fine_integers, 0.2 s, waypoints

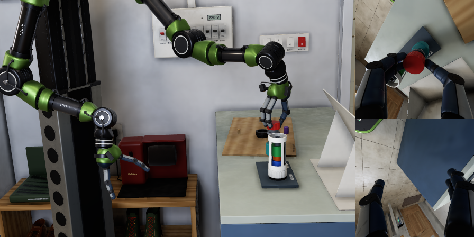R 296 -145 878, 47 28 -83, 42 76 50, 126, tips 0 -75 146, 12 74 147, -12 74 147. L 689 179 1047, -9 -22 -97, 32 92 -24, 36, tips 0 28 145, 12 -25 146, -12 -26 146. Base. Camera 1343 -1287 1500, -57 78 -26, 82 57 -5
29607,-14496,87807,7702,25711,5978,12610,0,-7488,14558,1151,7368,14672,-1152,7369,14672,68929,17942,104749,-5157,-30277,3640,3606,0,2778,14488,1151,-2478,14615,-1152,-2598,14622,0,0,0

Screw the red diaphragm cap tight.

29611,-14530,87794,7700,25711,5977,12610,0,-7483,14560,1152,7361,14675,-1151,7361,14675,69313,17848,104749,-14610,-26416,3006,2151,0,1445,14190,1152,-1625,14360,-1152,-1665,14359,-6,-15,-3
